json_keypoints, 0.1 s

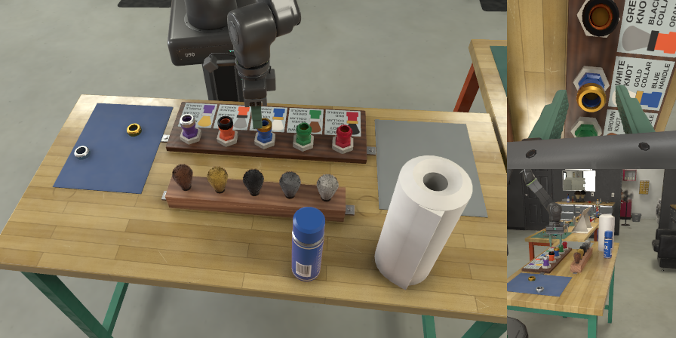R 480 99 877, 0 0 -100, -100 2 0, 50. Camera 1212 88 1566, -64 -1 -77, 6 100 -6
{"arm": {"points": [479.6, 98.9, 996.8, 514.8, 98.2, 876.9, 444.6, 99.5, 876.8]}}

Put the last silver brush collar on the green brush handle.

{"arm": {"points": [477.7, 57.8, 1002.3, 512.5, 61.9, 882.3, 442.8, 53.6, 882.3]}}
